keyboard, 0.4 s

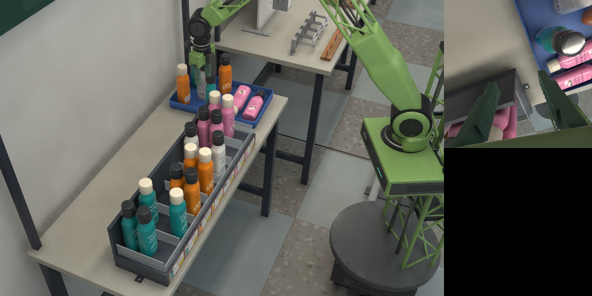R -74 1146 1677, 0 100 0, 52 0 85, 58. Base. Camera 1374, 0 67 74, 100 0 0

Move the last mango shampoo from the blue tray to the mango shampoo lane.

B -31 -59 -10.1
